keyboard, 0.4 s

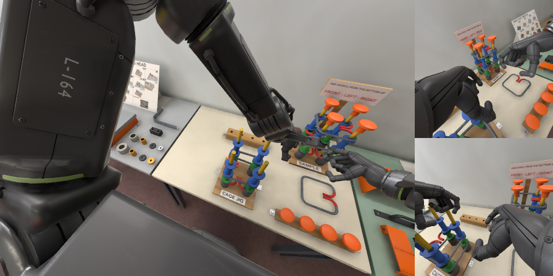R 337 364 192, -71 67 24, 32 0 95, 24, tips 14 14 90, 14 64 91, 6 37 62, -9 34 55, -18 33 50. L 251 348 225, 30 91 -28, -68 0 -74, 24, tips 14 -14 91, 13 -65 92, 5 -36 62, -8 -34 56, -18 -33 50. Base. Camera 642, 0 78 63, 100 0 0

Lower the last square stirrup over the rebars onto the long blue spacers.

L> s1 B -9 -64 0.1
